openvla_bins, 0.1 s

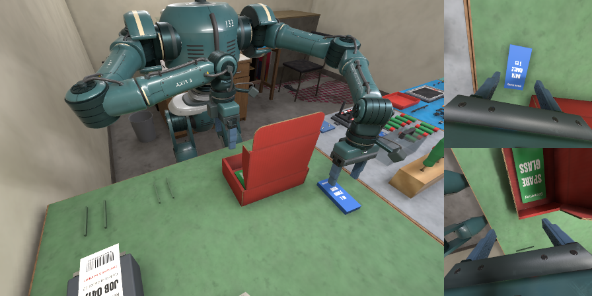R 8 -37 618, 4 80 60, 38 54 -75, 96. L 358 87 587, 3 83 56, -95 19 -24, 72. Base. Camera 1330, -1 -77 -64

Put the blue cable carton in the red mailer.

128 128 128 128 128 128 224 128 129 128 129 127 127 168 128 128 128
